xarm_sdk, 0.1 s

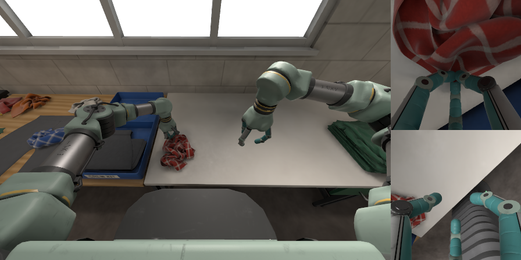R 416 -207 1060, 0 0 -100, -98 -19 0, 52, tips 0 -34 147, 30 17 146, -29 17 147. L 600 155 836, 0 0 -100, -96 29 0, 1, tips 0 6 147, 6 -5 146, -9 -6 147. Base. Head 0 49. Camera 105 -1 1467, 66 0 -75, 0 -100 0
right.set_servo_cartesian([416.3, -207.4, 1059.7, -179.7, 0.2, -79.2])
right.set_gripper_position(311)
right.move_thumb(0.0, -33.9, 146.9)
right.move_index(29.6, 17.0, 146.3)
right.move_middle(-29.5, 17.0, 146.7)
left.set_servo_cartesian([600.2, 154.7, 836.1, -180.0, 0.3, -106.6])
left.set_gripper_position(4)
left.move_thumb(0.0, 6.2, 147.2)
left.move_index(5.8, -4.8, 146.1)
left.move_middle(-9.4, -6.4, 147.0)
base.move(0.0, 0.0, 0.0)
head.move(0.0, 48.7)

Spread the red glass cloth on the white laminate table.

right.set_servo_cartesian([416.5, -207.2, 1059.7, -179.8, 0.1, -79.2])
right.move_index(29.6, 17.1, 146.2)
right.move_middle(-29.5, 17.2, 146.6)
left.set_servo_cartesian([597.2, 153.6, 845.5, -180.2, 0.2, -106.7])
left.set_gripper_position(301)
left.move_thumb(0.0, -28.3, 120.4)
left.move_index(-30.2, 17.2, 107.1)
left.move_middle(31.1, 17.9, 106.3)
base.move(0.0, 0.2, 0.0)
